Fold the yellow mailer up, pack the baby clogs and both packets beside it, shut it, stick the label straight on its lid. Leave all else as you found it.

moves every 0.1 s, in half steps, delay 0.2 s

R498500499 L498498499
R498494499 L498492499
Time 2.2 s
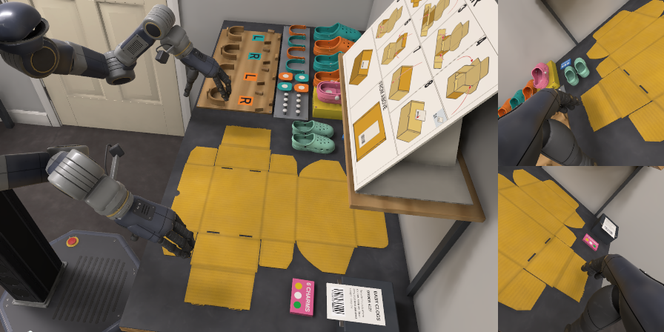C547 R460674362500600500600500490096t515488623i521606624m504606625r487607622l472604602e397668410 L474669481500600500400500510096t515512623i521394624m504394625r487393622l472396602e401670516

R498478499e502480499 L498478499e502480499
R498462499e502462499 L498462499e500464500
R498454499e502456499 L498454499e502456499
R498456499e502458499 L498454499e502458499
R499462498e498462499 L499462498e498462499
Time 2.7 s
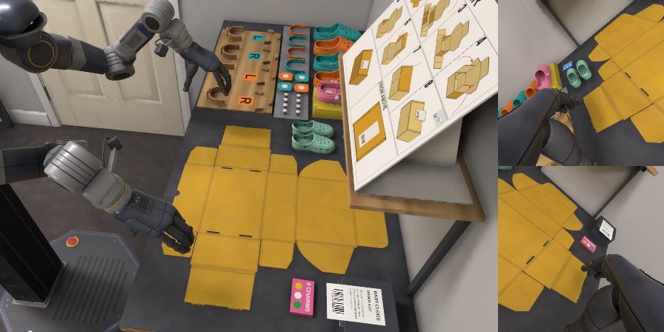C547 R460668362500600500600500490096t515488623i521606624m504606625r487607622l472604602e397664410 L474663481500600500400500510096t515512623i521394624m504394625r487393622l472396602e401666517

R499478498e496476499 L499478498e495476497
Re498492501
hold
hold
R497498497
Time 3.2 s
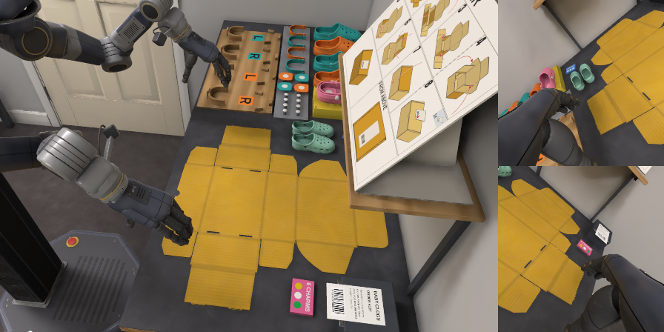C547 R460662362500600500600500490096t515488623i521606624m504606625r487607622l472604602e397656409 L474657481500600500400500510096t515512623i521394624m504394625r487393622l472396602e401658516

hold
B500505505
B500516516
L497500503 B500529528
B499534532
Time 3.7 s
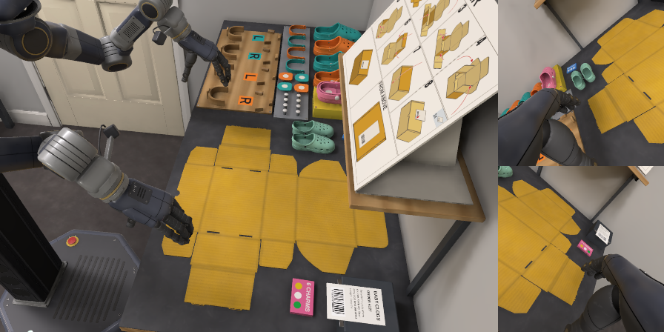C547 R460662363500600500600500491096t515488623i521606624m504606625r487607622l472604602e397656410 L474657483500600500400500509096t515512623i521394624m504394625r487393622l472396602e401658517

B499528527
B500514514
hold
hold
hold
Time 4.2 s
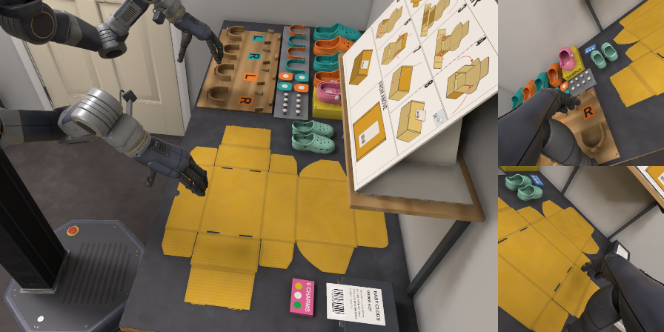C547 R465661390500600498600500500096t515488623i521606624m504606625r487607622l472604602e398656429 L468658510500600499400500500096t515512623i521394624m504394625r487393622l472396602e392659536

hold
hold
hold
hold
hold
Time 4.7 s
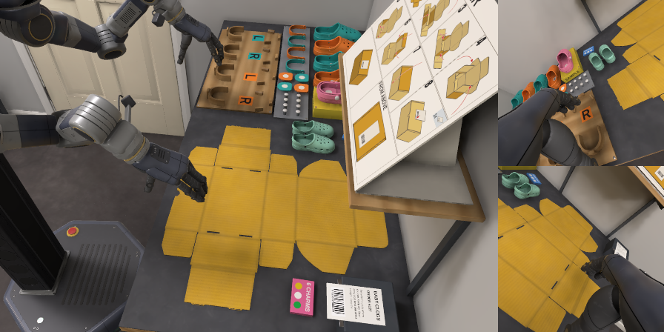C547 R465661387500600499600500500096t515488623i521606624m504606625r487607622l472604602e398656428 L468657508500600500400500500096t515512623i521394624m504394625r487393622l472396602e392658535

hold
E501501
E508516
E520543
E532569
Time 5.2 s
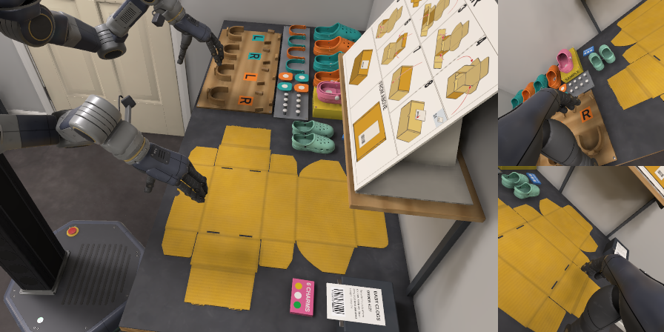C547 R465662386500600500600500500096t515488623i521606624m504606625r487607622l472604602e398656428 L468657507500600500400500501096t515512623i521394624m504394625r487393622l472396602e392658535

E536578
E530564
hold
hold
hold
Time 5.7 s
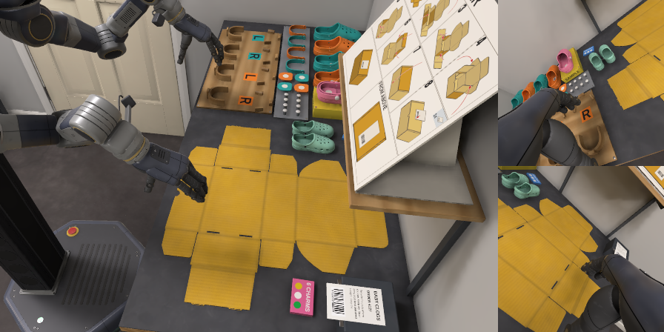C547 R465662386500600500600500500096t515488623i521606624m504606625r487607622l472604602e398656428 L468657507500600500400500500096t515512623i521394624m504394625r487393622l472396602e392658535

hold
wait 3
R500498498
R504494498500500498500
R514486496500500494500e512504490
R526476494500502490500e520508480
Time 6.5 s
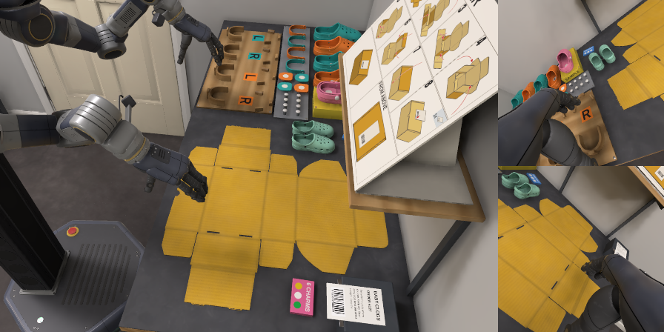C547 R465661386500600500600500500096t515488623i521606624m504606625r487607622l472604602e398656428 L468657507500600500400500500096t515512623i521394624m504394625r487393622l472396602e392658535

R534466490500502486500e528508474
R542458490500500484500e534508468
R548452488500500482500e538510458
R552450488500500480500e540510450
R554450488500500480500e542512442
